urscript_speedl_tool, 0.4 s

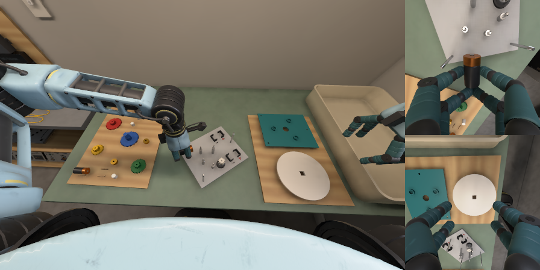R 424 312 170, 0 100 0, -4 0 -100, 64, tips 19 -40 131, 19 40 131, -19 40 131, -19 -40 131. L -78 434 215, -2 100 0, 34 0 -94, 20, tips 19 17 131, 19 -19 131, -19 -6 127, -19 6 127. Base. Camera 1351, 0 84 55, 100 0 0

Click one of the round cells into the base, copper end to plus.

speedl(in_tool([0.001, 0.000, 0.000, 0.00, 0.00, 0.00]), a=5) # right
rq_move(108) # right
set_thumb([0.000, 0.000, 0.000]) # right
set_index([0.000, 0.000, 0.000]) # right
set_middle([0.000, 0.000, 0.000]) # right
set_ring([0.000, 0.000, 0.000]) # right
speedl(in_tool([0.262, 0.071, 0.027, 0.01, 0.00, -0.30]), a=5) # left
rq_move(244) # left
set_thumb([0.000, 0.000, 0.000]) # left
set_index([0.000, 0.000, 0.000]) # left
set_middle([0.000, 0.000, 0.000]) # left
set_ring([0.000, 0.000, 0.000]) # left
set_base([0.000, 0.000, 0.000])
